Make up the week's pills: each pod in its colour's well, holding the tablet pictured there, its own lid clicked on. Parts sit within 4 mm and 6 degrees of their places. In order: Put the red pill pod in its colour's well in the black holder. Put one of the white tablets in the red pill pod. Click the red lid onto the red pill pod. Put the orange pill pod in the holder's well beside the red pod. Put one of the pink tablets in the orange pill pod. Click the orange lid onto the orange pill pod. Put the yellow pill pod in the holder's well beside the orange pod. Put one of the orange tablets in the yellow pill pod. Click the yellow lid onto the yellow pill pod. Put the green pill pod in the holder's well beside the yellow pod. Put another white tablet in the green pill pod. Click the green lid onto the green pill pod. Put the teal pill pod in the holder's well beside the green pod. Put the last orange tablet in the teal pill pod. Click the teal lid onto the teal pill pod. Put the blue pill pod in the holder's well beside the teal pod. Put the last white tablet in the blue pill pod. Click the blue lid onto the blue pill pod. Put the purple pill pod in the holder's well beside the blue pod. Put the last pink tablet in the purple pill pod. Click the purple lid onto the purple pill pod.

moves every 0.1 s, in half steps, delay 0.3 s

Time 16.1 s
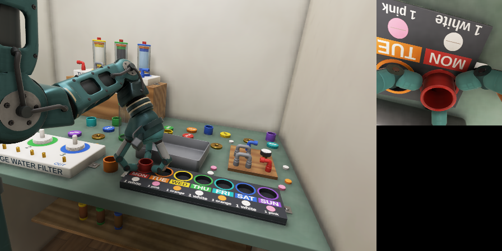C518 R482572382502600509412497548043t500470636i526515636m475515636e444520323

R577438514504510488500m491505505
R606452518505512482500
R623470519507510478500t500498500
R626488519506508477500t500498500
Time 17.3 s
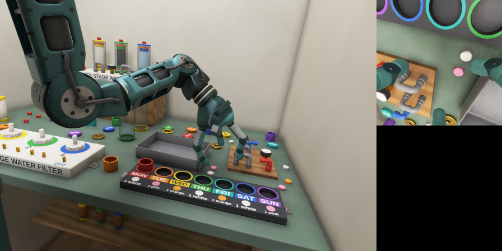C518 R534561390532593516420518557085t500449652i544525652m456525653e456520343

hold
hold
R499506503
R501512504
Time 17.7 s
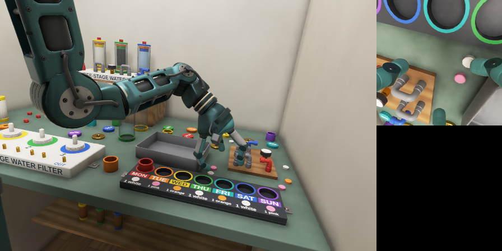C518 R534564391533593516420519557085t500449652i544525652m456525653e456520343

R501516504
R499514503
R500510500
R502506499
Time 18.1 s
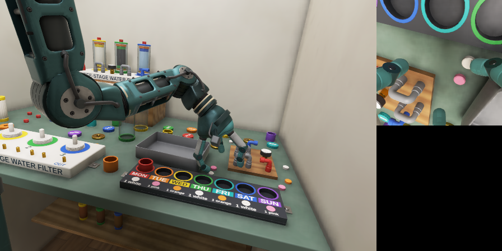C518 R534566391533593516420519557085t500449652i544525652m456525653e456520343

R507502503
R514500507
R522500512
R525500512
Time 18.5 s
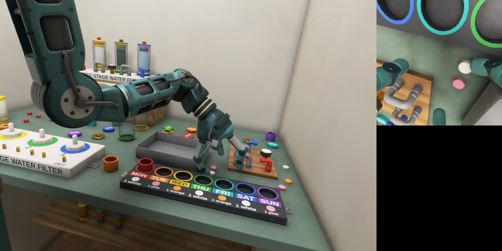C518 R534568391533593516420519557085t500449652i544525652m456525653e456520343

R528500513
R527500511
R522500512
R518498509
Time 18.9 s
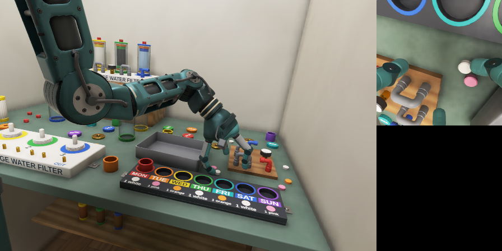C518 R539568394533593516420519557085t500449652i544525652m456525653e459519346

R511490505
R501484502
R497480499
R496480498496496505500t500503500i497499500m502499500
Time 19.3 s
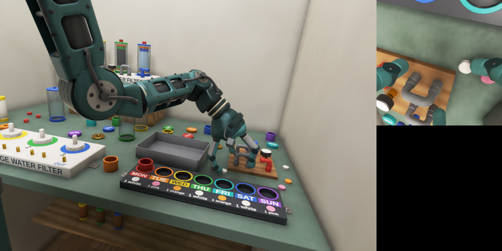C518 R544568396533593516420519557085t500449652i544525652m456525653e463518350

R491484494490488514500t500508497i493496498m507496497
R486490493484482523500t500512492i489494493m510494492
R481502489479476531500t500511490i490494490m510494490
R478514488477472534500t500512488i489494487m510494487
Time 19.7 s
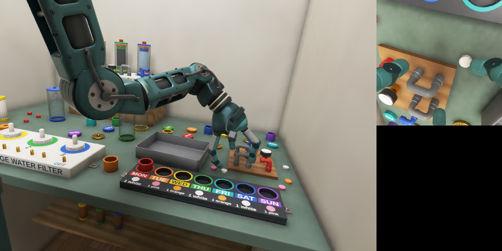C518 R543564396530594515418518555083t500451652i543525652m457525652e464518350

R481532489481478529500t500511492i490494491m510494491
R486546493488484522500t500508495i491495495m510494495
R493540497i492495498m509495498
R497526499499498503500t500502499m505497499
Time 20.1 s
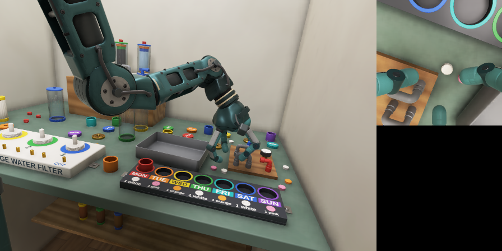C518 R538565393507600504407505537050t500467640i529517640m471517640e468516353

R499514498500500500500t500503499m503498499
Rt500505500m501499500
R500500500t500501499i495497498m505497498
Rt500501500i499500500m501500500
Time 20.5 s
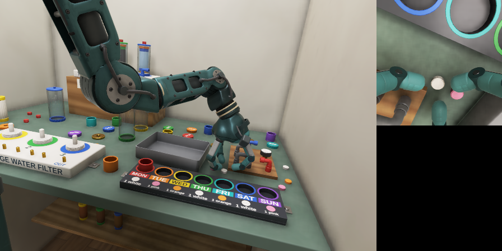C518 R536573392500600500405499532032t500473637i520512637m480512636e470515354

Rt500502499i497498499m503498499
R501506502t500502501i502501501m498501501
R502514503
R502518503t500501501
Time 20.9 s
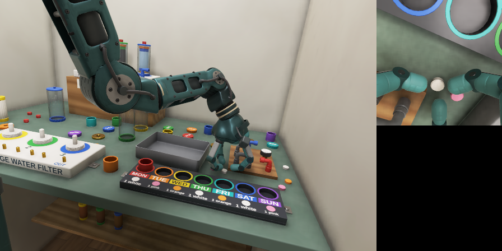C518 R537573392500600500405500532026t500476636i517510636m483510636e470515354

R501518502
R501516502
R500514500
hold
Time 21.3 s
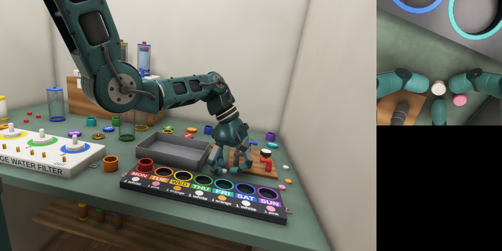C518 R537576393500600500405500532027t500478637i519511636m481511636e471515355

hold
R500502500t500502501i498499501m502499501
R500494500t500505501i496498501m504498501
Rt500505500
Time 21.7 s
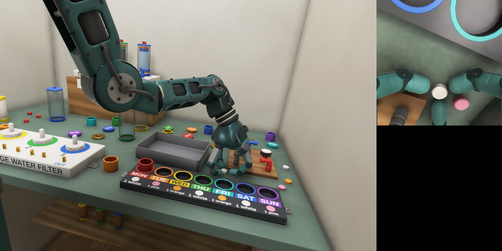C518 R537578393500600501405500532026t500479636i519511636m481511636e471515355

Rt500505500i495497500m505497500
R497498499t500504500i495497500m505497500
Rt500504500i495497500m505497500
R500498500t500500499i498499498m502499498
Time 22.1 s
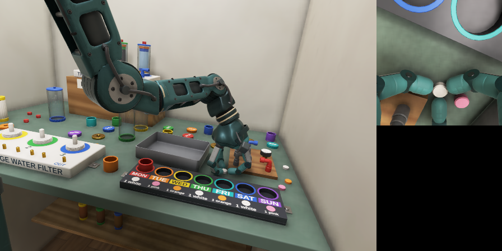C518 R537577393500600500405500532018t500483637i516509637m484509637e471515355

R500494500t500502497i495497495m505497495
R500484500
R494470499t500504498i495497497m505497497
R478452496500498500500t500505497
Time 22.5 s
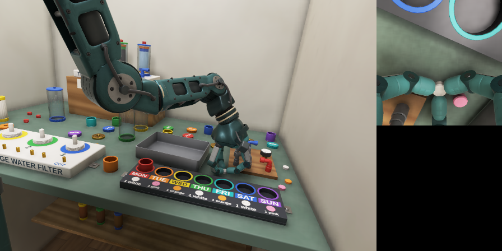C518 R537576393500600500405500532013t500485637i513507637m487507637e471515355

R453440491500496500500t500506497i494496497m506496497
R421442486500494500500i493496496m506496496
R395454479498492501500t500507496i493495495m507495495
R381472476498490501500t500507495i492495494m508495494
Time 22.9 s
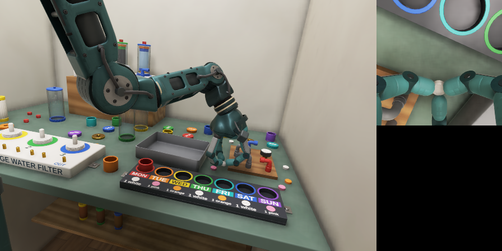C518 R534568392500600500405500531012t500485637i512507636m488507636e469516354

R377486474498486501500
R380498474499484503500
R388508476501482502500
R405514479501482502500
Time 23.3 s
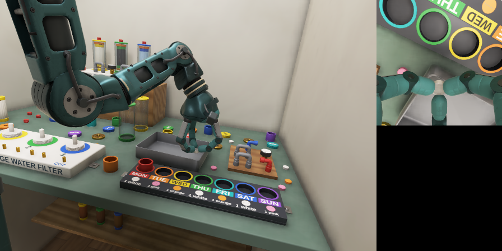C518 R511560388501600500403501525012t500485637i512507637m488507637e456520344

R422516484499482503500i492494494m508495494
R446524491499486503500
R468532495501492502500
R486532497
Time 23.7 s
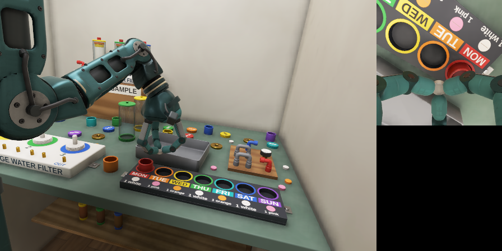C518 R489561383501600500401501512012t500485637i512507637m488507637e445521328

R496524498i492494493m508494494
R500512500i492494493m508494494
R500504500i492494493m508494494
Ri492494494m508494494
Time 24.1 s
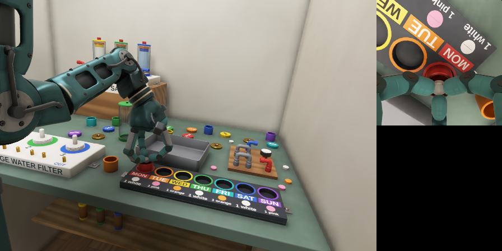C518 R483567381500600500400500507012t500485637i512507637m488507637e443520321

Ri492494494m508494494
Rt500506496i494495495m506495495
Rt500502499i498498499m502498499
Rt500499500i501500500m499500500
Rt500498500i501501500m499501500
Rt500497500i502501500m498501500
Rt500497500i503502500m497502500
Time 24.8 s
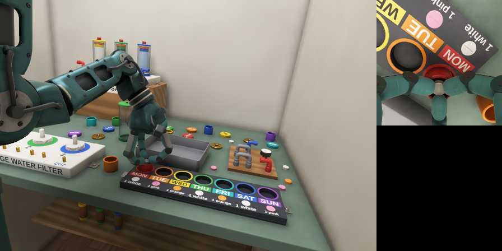C518 R483568381500600501400500507012t500485637i512507637m488507637e443520321

Rt500493500i506504500m494504500
Ri507504500m493504500
Rt500494500i504502500
Rt500498500m498501500
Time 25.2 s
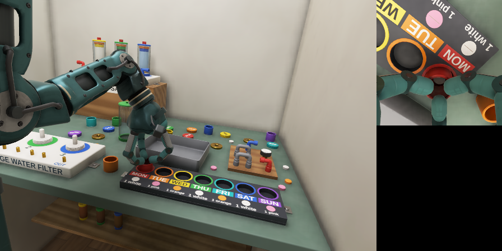C518 R483568381500600501400500507016t500483636i514508636m487508637e443520321

Ri499500500
Rt500501500m501499500
R500498500t500502500
R498490504t500504499i496498498m504498498
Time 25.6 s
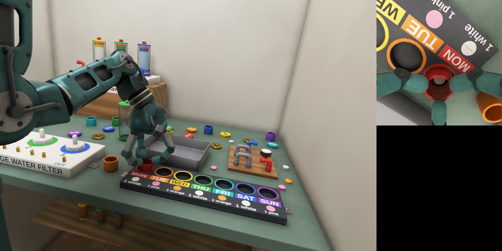C518 R483568381500600501400500507029t500477636i519511636m481511636e443520321

R495480511t500506497i494496496m506496496
R494472513t500500501i501500501m500500501
R494470513
R494476509t500497502
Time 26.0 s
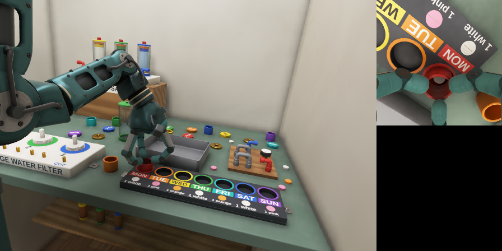C518 R482567382500600501400500507025t500479636i518510636m482510636e443520321

R497484507
hold
hold
hold
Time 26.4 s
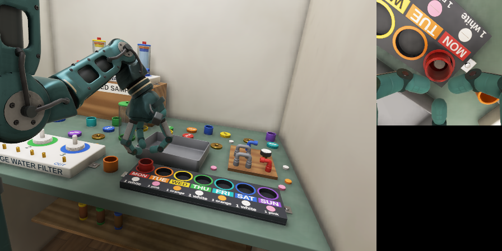C518 R481561384500600501400500507025t500479637i518510636m483510637e444520324

R503492508500496500500t500495500i504502500m495503500
R509486521500492500500t500490500i509505500m490506500
R519488547500484500500t500489501i510506501m490506501
R531492575500476500500i507504501
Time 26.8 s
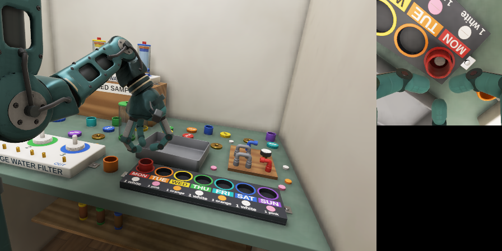C518 R481560385500600500400500506026t500479637i519511637m482510637e445520325

R543494601500470500500
R550496615499466498500
R553498623500464500500
R554500625500464500500
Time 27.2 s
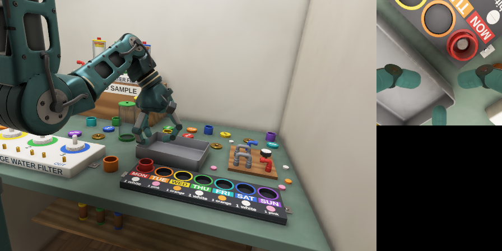C518 R486558397500600500400500492048t500467637i528516638m472516638e447521334

R553506623502464499500
R550514623502464499500
R549526616503468501500
R545538607503472501500
